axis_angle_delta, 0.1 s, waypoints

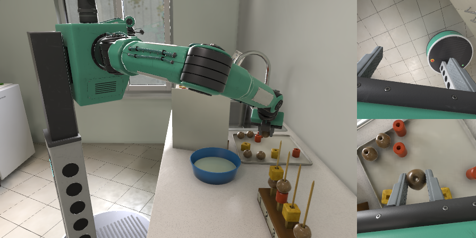R 564 -509 996, 47 31 -82, 55 -83 0, 30. L 443 514 1217, 0 0 -100, 0 -100 0, 110. Base. Camera -229 -1082 1409, 51 78 -36, 84 -55 -1

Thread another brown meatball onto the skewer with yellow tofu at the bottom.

right position: -1.6 -1.5 2.7; rotation: 0.47 -0.60 0.64 0.7; gripper: 3.0
left position: -0.1 0.0 0.1; rotation: 0.10 -0.99 -0.01 0.1
base: 0.0 0.0 0.0
